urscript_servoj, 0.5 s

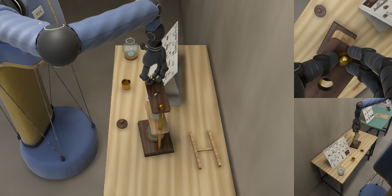R joints 116 35 -114 111 -74 17 112, 719 -162 356, -1 1 -100, 62 78 0, 14, tips 0 -20 176, 15 17 178, -15 16 178. Torso joints 732. Base. Camera 924 -1182 1421, -15 64 -75, 97 23 1
servoj([2.0189, 0.6076, -1.9868, 1.9349, -1.2997, 0.2903, 1.9593])
rq_move(232)
set_thumb([0.000, -0.020, 0.176])
set_index([0.015, 0.017, 0.178])
set_middle([-0.015, 0.016, 0.178])
set_torso([0.732])
set_base([0.000, 0.000, 0.0000])

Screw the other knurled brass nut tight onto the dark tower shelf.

servoj([2.0614, 0.5918, -2.0489, 1.9438, -1.2477, 0.3034, 2.2353])
rq_move(255)
set_thumb([0.000, 0.004, 0.166])
set_index([0.015, -0.002, 0.171])
set_middle([-0.015, -0.001, 0.170])
set_base([0.000, 0.000, -0.0001])
